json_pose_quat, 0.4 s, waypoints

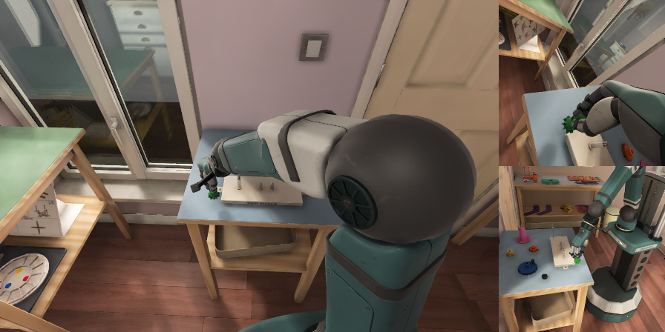R 504 206 887, 0 0 -100, 92 39 0, 7, tips 15 35 124, 22 54 125, 4 60 126. Camera 21 161 1436, 71 -10 -70, -14 -99 0
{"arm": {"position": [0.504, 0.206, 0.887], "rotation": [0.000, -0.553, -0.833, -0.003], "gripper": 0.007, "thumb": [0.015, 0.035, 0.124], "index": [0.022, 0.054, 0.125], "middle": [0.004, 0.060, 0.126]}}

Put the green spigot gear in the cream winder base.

{"arm": {"position": [0.501, 0.115, 0.907], "rotation": [-0.001, -0.629, -0.778, -0.002], "gripper": 0.000, "thumb": [0.017, 0.054, 0.117], "index": [0.020, 0.043, 0.120], "middle": [0.005, 0.051, 0.122]}}
